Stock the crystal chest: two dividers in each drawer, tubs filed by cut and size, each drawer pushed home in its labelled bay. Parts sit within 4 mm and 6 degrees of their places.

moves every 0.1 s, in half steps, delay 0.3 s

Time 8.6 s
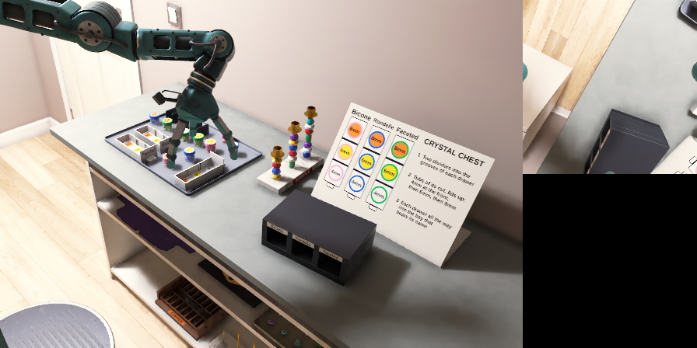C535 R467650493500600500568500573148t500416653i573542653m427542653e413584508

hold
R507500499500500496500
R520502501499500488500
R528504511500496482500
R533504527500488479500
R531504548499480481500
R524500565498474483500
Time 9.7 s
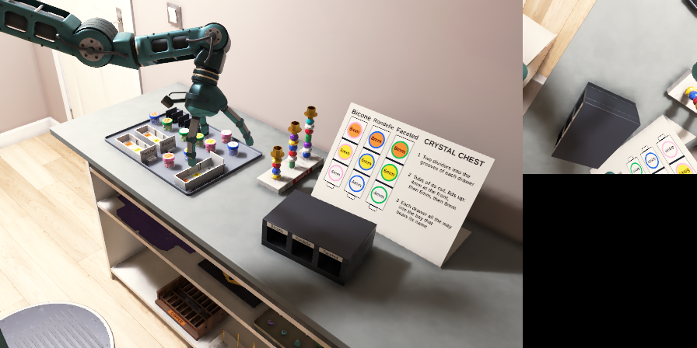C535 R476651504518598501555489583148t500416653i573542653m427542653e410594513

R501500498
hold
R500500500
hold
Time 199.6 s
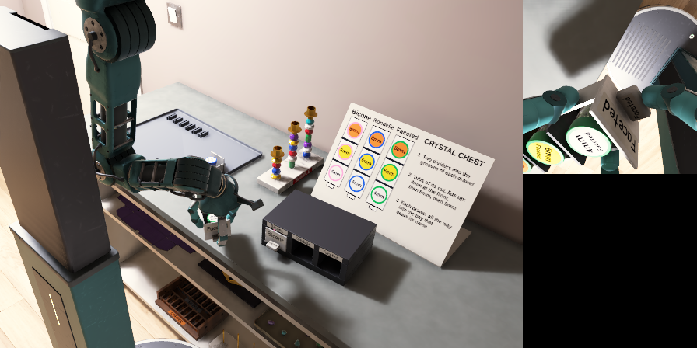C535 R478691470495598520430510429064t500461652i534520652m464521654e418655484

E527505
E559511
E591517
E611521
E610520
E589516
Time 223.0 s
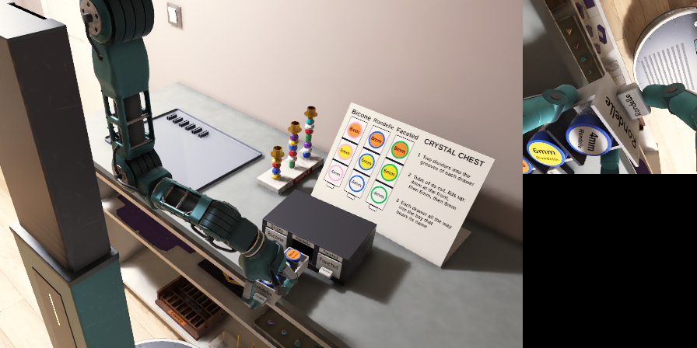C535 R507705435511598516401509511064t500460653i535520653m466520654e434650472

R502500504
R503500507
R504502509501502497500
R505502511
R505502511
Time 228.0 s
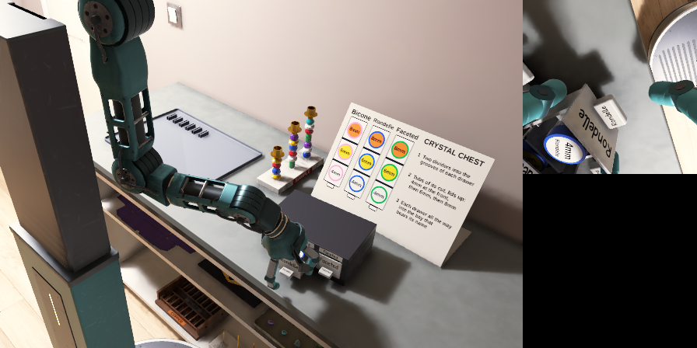C535 R519708452511598516401510509082t500449653i540523653m456525653e435650471

R454502497500480500500
R465502514498484501500
R486500526498490501500
R504502531
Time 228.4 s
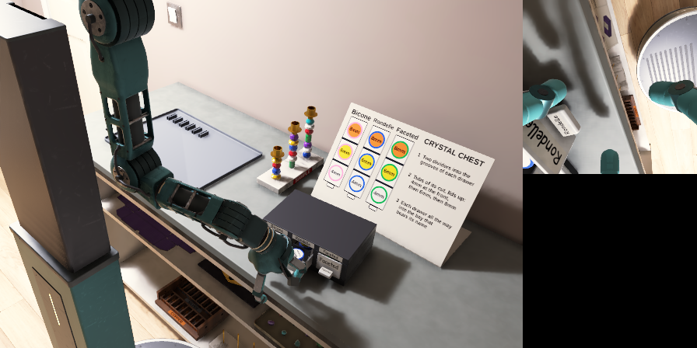C535 R511710445509598518400510498082t500449653i540523653m456525653e434650472

R516500530
R520500528
R522500527
R520500528
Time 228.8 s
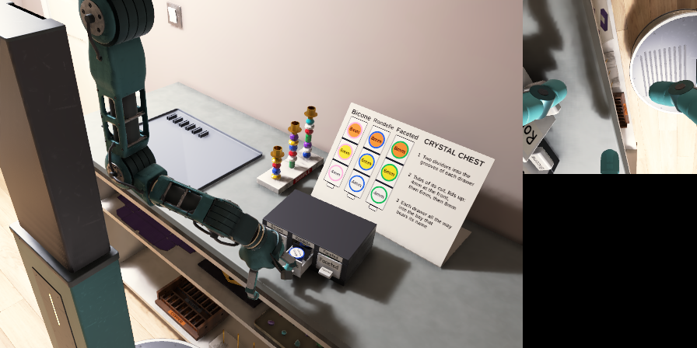C535 R507710450508598518401510491082t500450653i540523653m456525653e430650474

R519500527t500501500
R515498524
R512500516
R510500511t500499500
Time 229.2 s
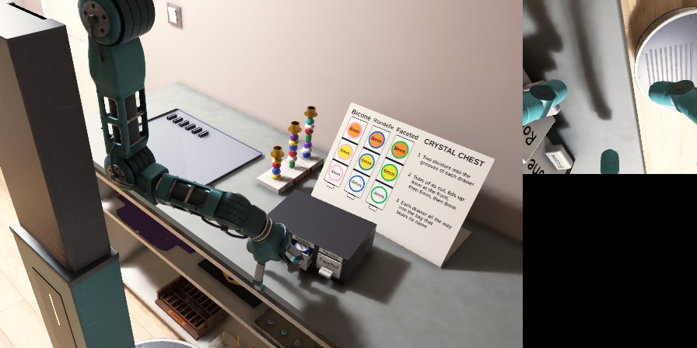C535 R511710456507598518401509491082t500450653i540523653m456525653e431650473

R505500506
R503500505t500498500
hold
Rt500498500
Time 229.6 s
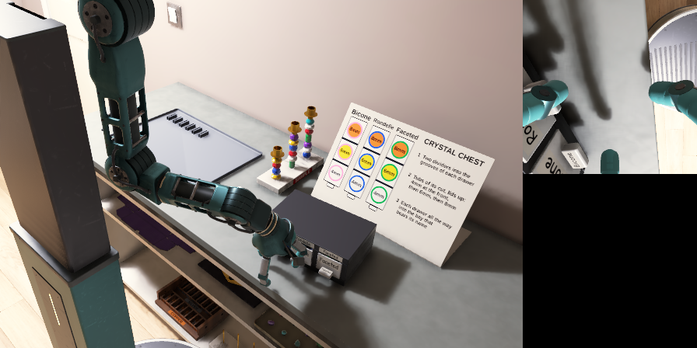C535 R514710459508598518401509491081t500451653i540523653m456525653e431650473

hold
Rt500498500
R499500498i505503500m498501500
R493500490500498500500t500492500i510506500m494504500
R486494480t500486500i514508500m489506500
R481470473t500483500i515509500m486508500
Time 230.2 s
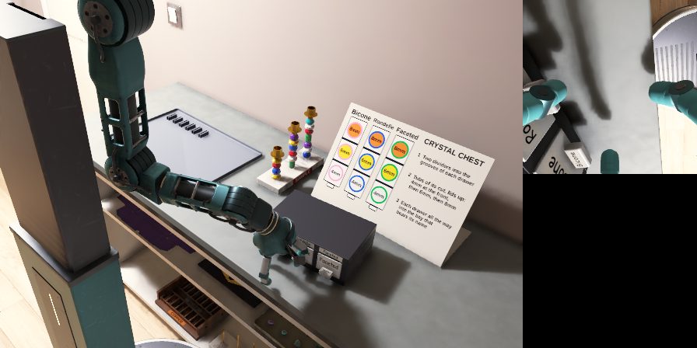C535 R514710460508598518401509491082t500450652i540523653m456525653e431650473

R479442468t500483500i516509500m484509500
R473428460t500484500i516509500m484509500
R467432453t500487500i515509499m485509499
R473450462
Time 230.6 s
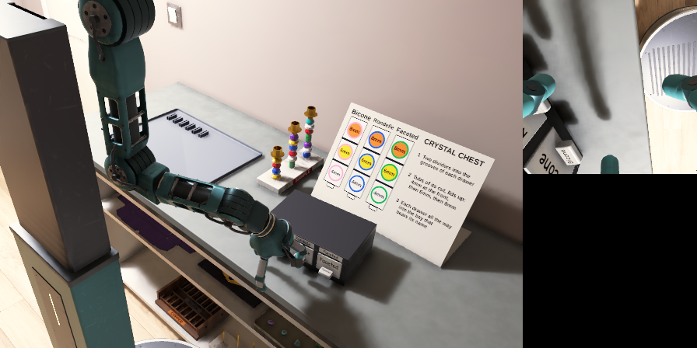C535 R512708456508598518401510490108t500437653i553531653m447531653e430650473

R484470474t500493499
R492486488t500496500
Rt500498500
hold
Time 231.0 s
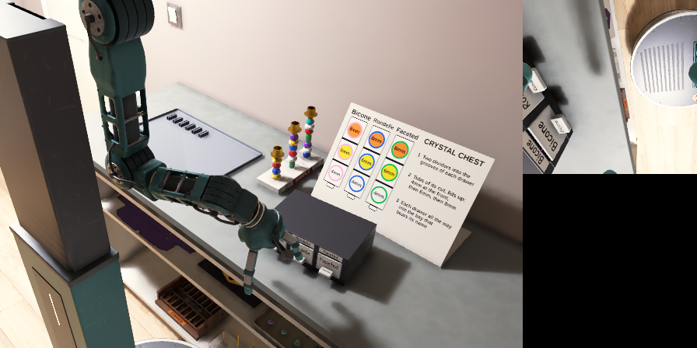C535 R505694447508598518401510490148t500418653i573542652m428542652e431650474

hold
hold
hold
hold
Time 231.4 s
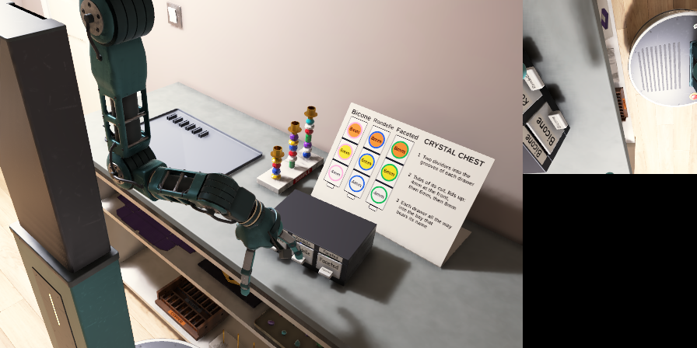C535 R505693447508598518401510490148t500415652i573542652m427542652e431650474

hold
hold
hold
hold
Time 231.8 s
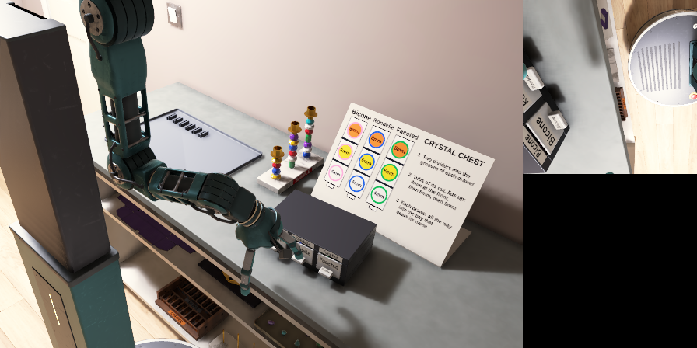C535 R505693447508598518401509490148t500415652i573542652m427542652e431650474

hold
hold
hold
hold
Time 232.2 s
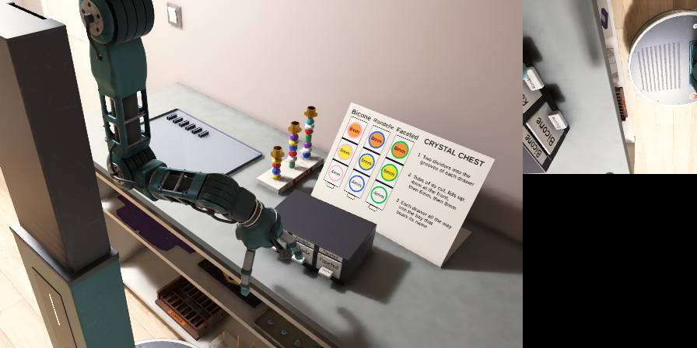C535 R505693447508598518401509490148t500415652i573542652m427542652e431650474

done
